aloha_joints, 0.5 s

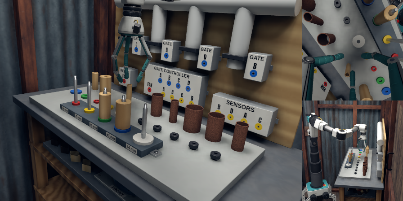R joints 68 61 -72 107 79 -92 -48, 545 -352 993, -1 0 -100, -5 100 0, 54, tips 0 -34 199, 29 16 200, -29 16 199. Torso joints 468. Base. Camera -221 -640 1196, 91 24 -32, 28 -96 7
[1.181, 1.065, -1.257, 1.870, 1.383, -1.599, -0.845, 0.31, 0.000, -0.034, 0.199, 0.029, 0.016, 0.200, -0.029, 0.016, 0.199, 0.468, 0.000, 0.000, 0.000]

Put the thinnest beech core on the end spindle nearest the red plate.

[1.211, 0.890, -1.264, 1.634, 1.340, -1.605, -0.913, 0.31, 0.000, -0.033, 0.199, 0.029, 0.017, 0.200, -0.029, 0.016, 0.199, 0.468, 0.000, 0.000, 0.000]
